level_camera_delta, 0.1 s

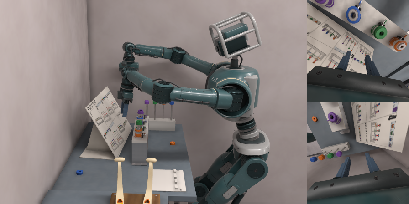R -132 476 1907, 1 100 0, -100 1 1, 45. L -141 561 1619, -14 99 -3, 26 1 -96, 44. Base. Camera 1525, 1 29 96, 100 -2 0

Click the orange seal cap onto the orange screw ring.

R500500500 L465505441499503502500 B500500500
